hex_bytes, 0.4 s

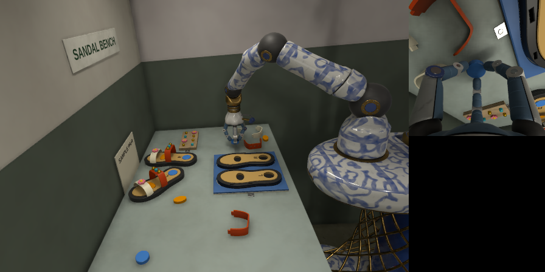R 95 595 1144, -1 100 1, -89 0 -46, 34, tips 0 -26 146, 20 12 146, -21 13 146. Base. Camera 638, -4 44 90, 100 9 0

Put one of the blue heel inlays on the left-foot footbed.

C378E874C800800800DE9800800800800800800800800800800800800
